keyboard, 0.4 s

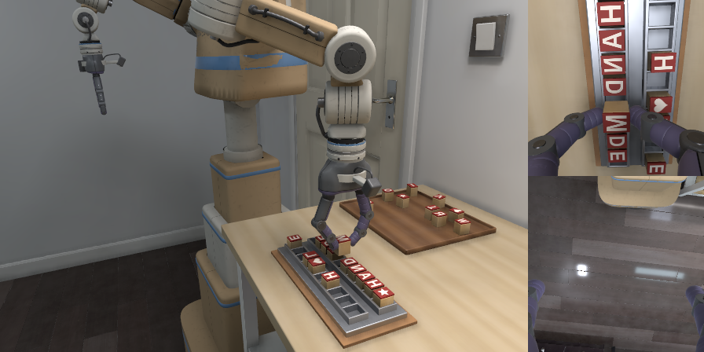R -487 144 1110, 0 100 0, 42 0 -91, 126, tips 0 -74 146, 0 74 147. L 121 319 569, 0 100 1, -94 0 -35, 19, tips 0 18 146, 0 -17 146. Base. Camera 395, -2 33 94, 100 5 0

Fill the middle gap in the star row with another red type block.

L> d1 f18 q1 x15
